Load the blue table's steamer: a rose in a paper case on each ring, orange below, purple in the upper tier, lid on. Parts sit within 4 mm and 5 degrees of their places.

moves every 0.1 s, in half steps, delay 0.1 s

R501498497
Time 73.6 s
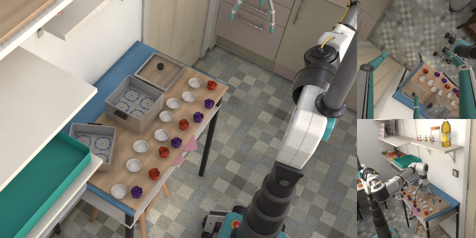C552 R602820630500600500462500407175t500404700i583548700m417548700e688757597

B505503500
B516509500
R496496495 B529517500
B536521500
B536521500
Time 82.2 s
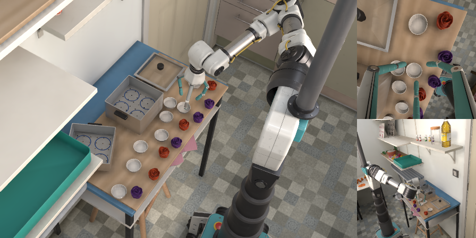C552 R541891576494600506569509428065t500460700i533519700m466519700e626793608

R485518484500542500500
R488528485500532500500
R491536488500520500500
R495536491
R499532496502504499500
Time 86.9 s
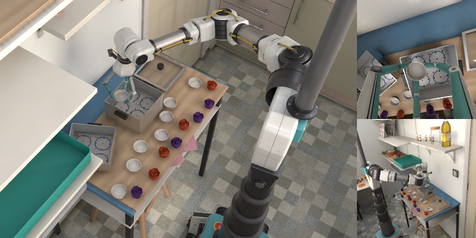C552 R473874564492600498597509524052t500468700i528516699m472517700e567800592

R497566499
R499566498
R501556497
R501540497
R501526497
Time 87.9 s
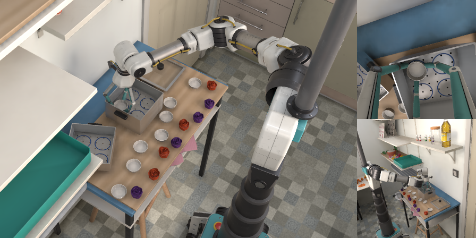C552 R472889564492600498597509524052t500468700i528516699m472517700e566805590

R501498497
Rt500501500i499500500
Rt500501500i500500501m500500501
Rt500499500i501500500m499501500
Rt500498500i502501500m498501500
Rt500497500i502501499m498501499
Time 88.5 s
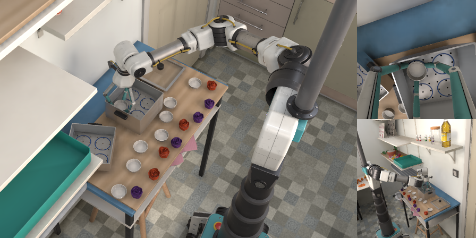C552 R472889564492600498597509524053t500467700i528516700m471517700e566805590

Rt500497500i502501500m498501500
hold
Ri501501500m499500500
R501490497
R504478499
R505456496500502500500
R505430492500506500500
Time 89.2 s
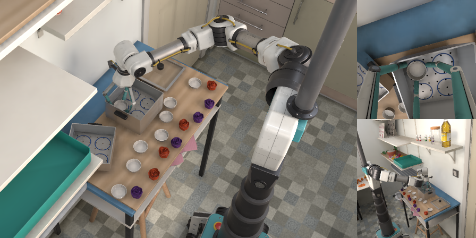C552 R472888564492600498597509524059t500464700i531518699m469518700e567805590

R510412477500514500500
R520406456500524500500
R534418432500530500500
R547434410500536500500
R558454393500538500500
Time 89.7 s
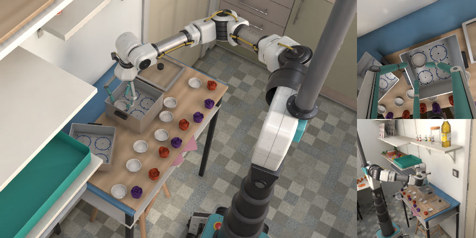C552 R475873558491600499599509513059t500464700i531518699m469518700e567800593

R562472382499540498500
R562490382499538498500
R556508389501536497500
R552528401499532498500
R543548415500532500500
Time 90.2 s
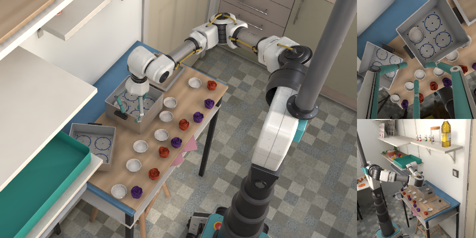C552 R487867536491600501599509486059t500464700i531518699m469518700e566804590

R535568433500532500500
R526588450500532500500
R517590466500530500500
R512580481500524500500
R505556492500516500500
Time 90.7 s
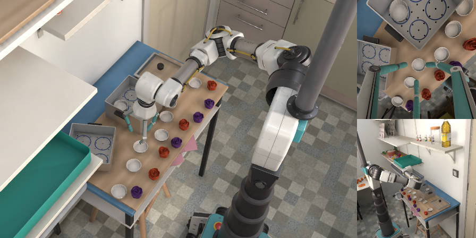C552 R494882523492600503593509463059t500464700i531518699m469518700e565814584

R502530495
R501512497500504500500
R501502497
hold
hold
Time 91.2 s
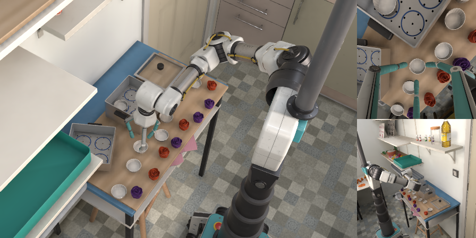C552 R495890522492600504590509456059t500464700i531518699m469518700e566818582

R501512497t500498500i502501500m498501500
R499526498t500497500i503502500
R501542497m498501500
R502548499
R502546499
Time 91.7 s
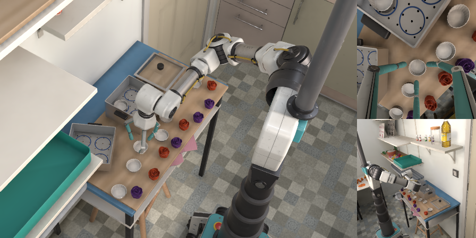C552 R495895522492600504590508456065t500461700i534520699m467519700e567821581

R501534497
R501520497
R501508497
hold
hold
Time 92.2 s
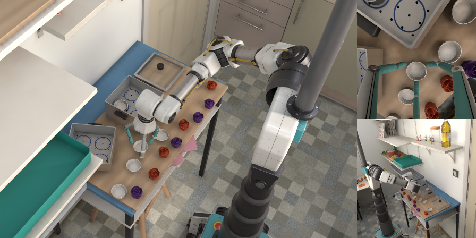C552 R495900522492600504590509456065t500461700i534520699m467519700e568822580

Rt500503500i498499500m503499500
Rt500505500i496497500m505497500
Rt500505500
Rt500504500i496497500
Ri498499500m502499500
Rm501500500
R501496497t500502500i498499500m503499500
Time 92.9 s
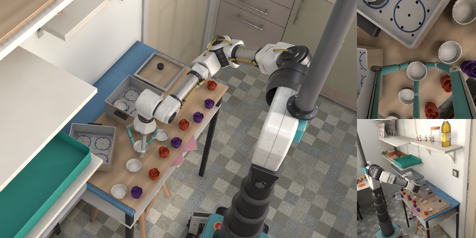C552 R495900522492600504590509456053t500467700i529516699m471516700e568822580

R501486497
R501470497500502500500
R501444497500512500500m501499499
R501420497500522500500
R500396500500534500500
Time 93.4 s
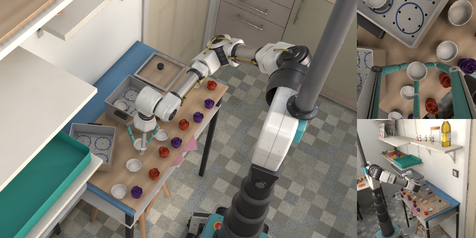C552 R495895522492600504588509453052t500468700i529516700m472516700e568821581

R499382503500540500500i499500500
R497384516500540500500
R493394533502540499500e484444525
R488418560501538497500e495434538
R484440581501538497500e509440541
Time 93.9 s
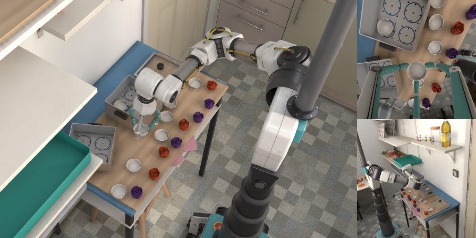C552 R494872526493600506572509431052t500468700i529517700m472516699e564814583

R478466600499540498500e526458539
R477484614500542500500
R474494623500544500500
R475498625500546500500
R473502626501546502500
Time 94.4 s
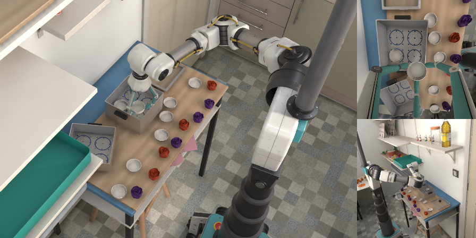C552 R489867548496600507548508413052t500468700i529517700m472516699e568805591

R473508626503544501500
R476518622503534501500
R477526614502520499500
R483526590
R487520563501504502500
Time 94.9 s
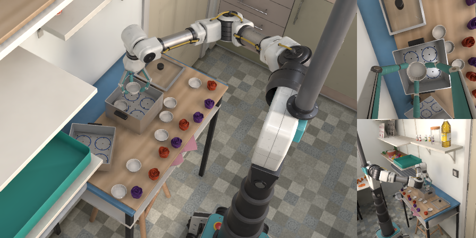C552 R484871574498600508525508404052t500468700i529517700m472516699e573803594

R494512534
R497506516
hold
hold
hold
hold
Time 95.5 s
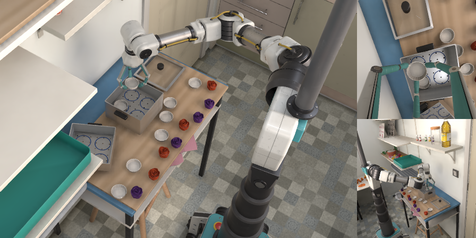C552 R482873581498600508524508403052t500468700i529517700m472516699e574803595

R501510497
R503526497
R503548497
R503564497
R501566497
R501556497
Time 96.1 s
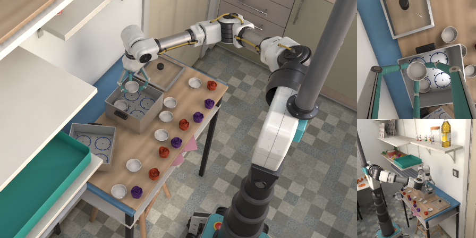C552 R483880581498600508524508403052t500468700i529517700m472516699e574806594

R501540497
R501526497
R501514497
hold
hold
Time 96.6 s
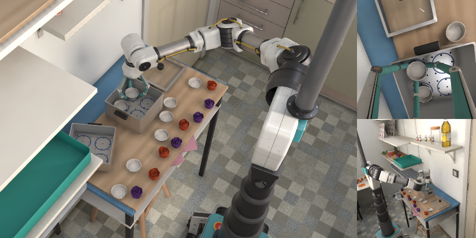C552 R482889581498600508524508403052t500468700i529517700m472516699e574810592

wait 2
Rm501500500
Rt500501500i500500501m500500501
Rt500499500i501501500m499500500
Rt500498500i502501500m498501500
Rt500497500i503501499m498501499
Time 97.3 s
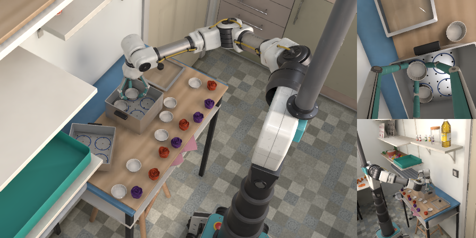C552 R482889581498600508524509403053t500468700i529517700m472517700e574810592

Rt500496500i502501500m498501500
hold
hold
R501490497
R502476495
R505452496
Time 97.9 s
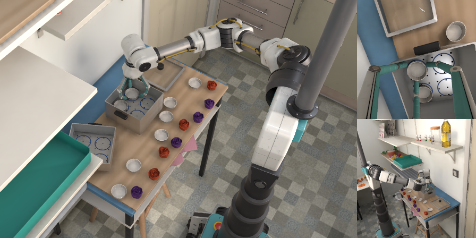C552 R482889581498600508524509403060t500464700i532518700m469518700e574810592

R509424501
R521408509500504500500
R538404516500510500500
R560418524499518498500
R582434531499530498500e567466541
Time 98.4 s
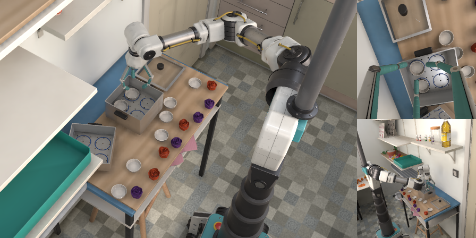C552 R487874583498600508521509403060t500464700i532518700m469518700e577805596

R600458539499538498500e587470542
R613480545500546500500
R623500548499548498500
R625514549501550497500
R623526548499550498500
